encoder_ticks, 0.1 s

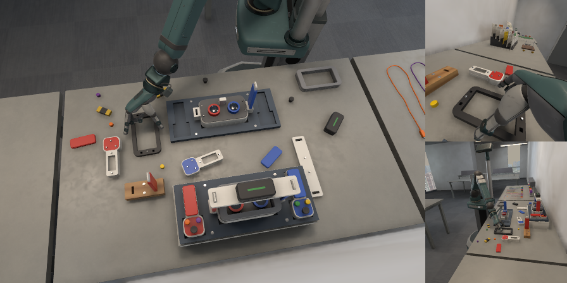R joints -50 41 101 -10 48, 461 534 35, -13 54 -83, 97 24 1, 72, tips 15 -12 123, 15 106 124, 6 44 74. Torso joints 487. Base. Camera 233 902 826, -1 -39 -92, -100 -5 3
1478,2510,3197,1929,2589,72,15,-12,123,15,106,124,6,44,74,487,0,0,2048

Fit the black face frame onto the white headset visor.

1478,2530,3196,1912,2583,72,16,-12,123,15,105,124,6,44,74,487,0,0,2048
